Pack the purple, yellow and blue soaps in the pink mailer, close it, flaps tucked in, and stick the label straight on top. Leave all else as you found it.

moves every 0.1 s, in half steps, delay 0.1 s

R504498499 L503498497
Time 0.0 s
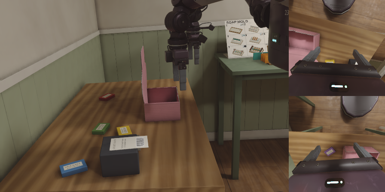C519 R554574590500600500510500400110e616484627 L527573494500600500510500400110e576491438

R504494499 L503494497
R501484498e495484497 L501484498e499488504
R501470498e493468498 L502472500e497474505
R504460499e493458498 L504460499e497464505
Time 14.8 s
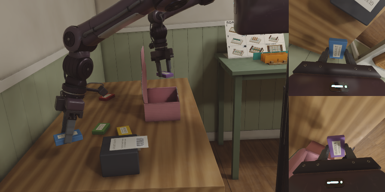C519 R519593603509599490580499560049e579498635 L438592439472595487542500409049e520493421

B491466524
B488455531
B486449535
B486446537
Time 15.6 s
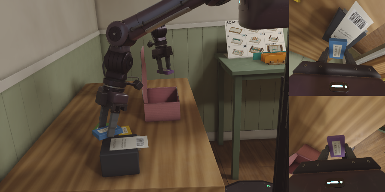C519 R520593621510599491568500574049e572498662 L470592445474595482558500418049e555493442

B497490508
hold
hold
hold
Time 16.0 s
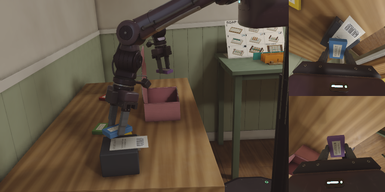C519 R520593622510599491566500575049e571498664 L474592445475595482560500420049e557493443

hold
hold
hold
hold
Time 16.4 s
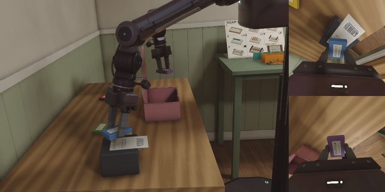C519 R520593621510599492566499575049e572498664 L474592444475595482560500420049e557493443

hold
hold
R502498493502526501500e495494497 L520498524500506500500
R503498487506554500500 L538496554500512500500
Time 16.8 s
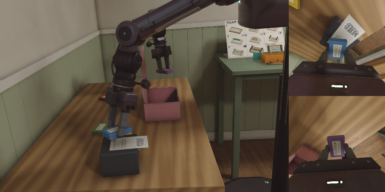C519 R520593621510599492568499573049e572498664 L474592445475595482559500420049e558492442

R506496482509578502500e498502499 L558496584500518500500
R506496476509596504500e500506500 L573498603500522500500
R504496476507604504500 L580498614500524500500
R504498474505604503500 L581498616501524498500e496494501
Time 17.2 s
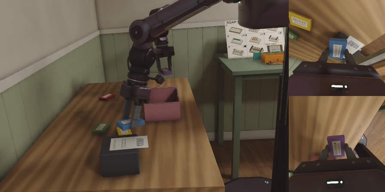C519 R520592617504600493596498528049e572498665 L485592461473595485549500413049e562491438

R504498474503604503500 L581500616501526498500e487498516
R504498474501606504500 L577500619500526498500e477506524
R506498474500606506500 L568500625500526498500e463508540
R506496474498606507500 L553498629500526500500e451506560
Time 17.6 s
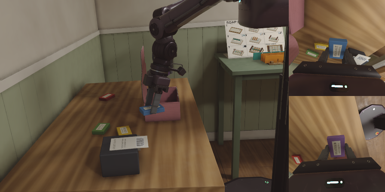C519 R521592612497600496587501450049e573501664 L502592488471595491531500405049e560491440

R504496474496606507500 L532498636500526500500e441510579
R504500476494600508500 L514500639502526500500e442512591
R501498479494582508500 L504498637502524500500
R502496485495560505500 L498498630500524502500
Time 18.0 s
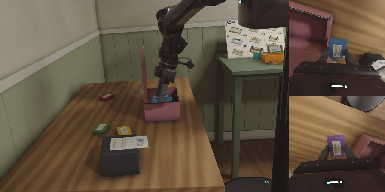C519 R521592606488599499518501402049e572505663 L509592522470595498509500400049e546494461

R504496491499532502500 L499498601500520502500
L499496568500512502500e484504558
L502498532e491500531
R503498497500500500500 L501498506500502500500e497498511
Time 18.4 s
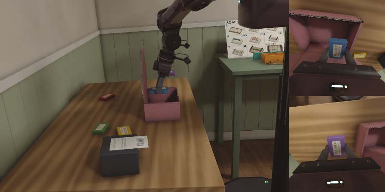C519 R521592604486599500497500400049e572506662 L508592542469595501497500400049e541496475

L501498496
hold
hold
hold
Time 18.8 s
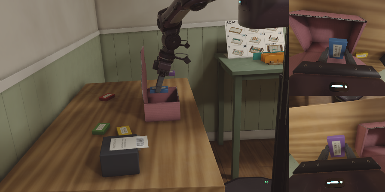C519 R522592604486599500497500400049e572506662 L508592542469595501496500400049e541495475

hold
R501498498 L503500495
hold
hold
L501498498
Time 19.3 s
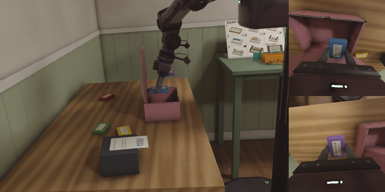C519 R521592604486599500497500400049e572506662 L508592542469595501496500400049e541495474

hold
L501514498
L501544498
L503574497500498502500
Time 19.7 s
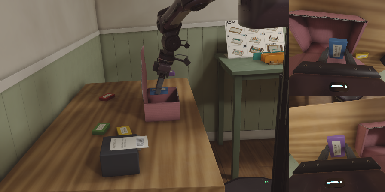C519 R521592604486599500497500400049e572506662 L508595542470595501496500400049e541496475

L502592500
L504590499e514566513
L503570497
L503542497502500500510
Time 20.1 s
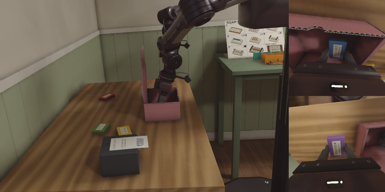C519 R521592604486599500497500400049e572506662 L508615542469595500498500400049e543508478

L502516500502500500509
hold
hold
hold
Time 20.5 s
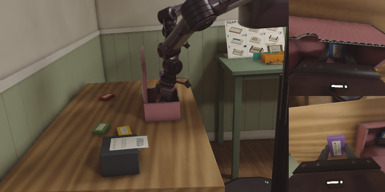C519 R521592604486599500497500400049e572506662 L508618542469595501497500400056e544512478

hold
R498498482 L501482498
R490498453 L501452498
R481498418e436498442 L501422496e492460485
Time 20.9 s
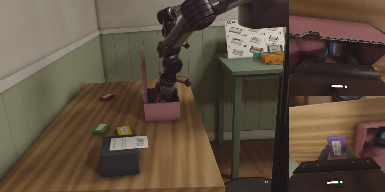C519 R520592600486599500497500400049e569507659 L508613542469595501497500400058e543510477

R473500383e412482413 L502398493500502500500e491448480
R468500366e411488392 L502402468500512498516e500444452
R468498364e427502382 L503430423498528499500e517446413
R472498381e448508393 L509460386497542497500e543454382
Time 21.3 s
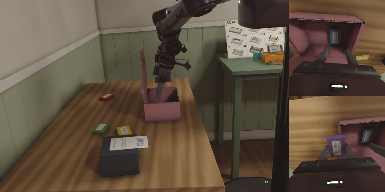C519 R513593573487599501497500400049e551505637 L508594534470595504487500401058e545498464

R481498410e467506418 L510484368499552494500e565464372
R493498446 L509496362499556494500e577470380
R499496480 L507498362499558496500e584476399
Re499500494 L479498384500566498500e561480437
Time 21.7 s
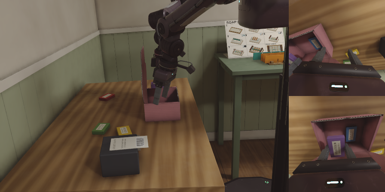C519 R511592558486599501497501400049e546506625 L510592503477596514448500415074e562490438

Re500498498 L434500418500576498500e510486489
L397500460502574500500e457494542
L378498506502564501500e422498583
L382508530503554503500
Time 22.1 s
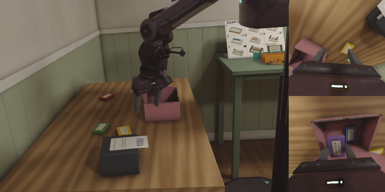C519 R511592559486599501497500400049e547505625 L493593492487596525414502449074e561488439

L397528534503544503500
L428544526503532503500
L467552515501516504500
L495548503
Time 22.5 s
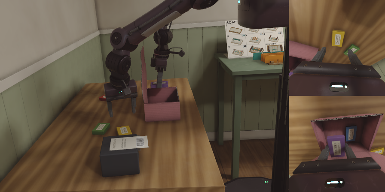C519 R510592559486599500497500400049e547505625 L472602498494595530403501478074e544497465

L504528499
hold
L504498501
hold
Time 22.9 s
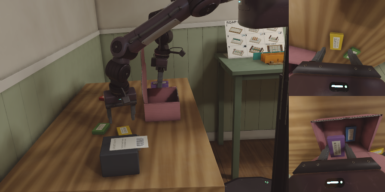C519 R511592559486599501497500400049e547505625 L472605498493595530403500477074e544500467

hold
hold
L504498501
R503498503 L505498503e497498511
hold
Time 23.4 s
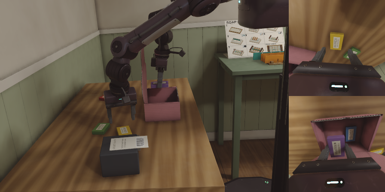C519 R511592559486599501497500400049e547506625 L473606498493595530403500477074e544499466

L505496503
hold
hold
R502530501 L505528503
R502564501 L506556507
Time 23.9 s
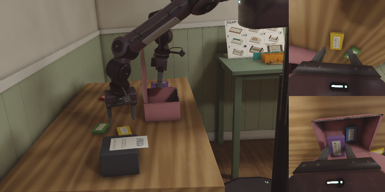C519 R511593559486599500497500400049e547507625 L472606498493595530403500477074e544500467

R503590503 L506564507
R500596502 L503550503
R504582501 L504526501
R504556501499500502510 L504504501500498502464
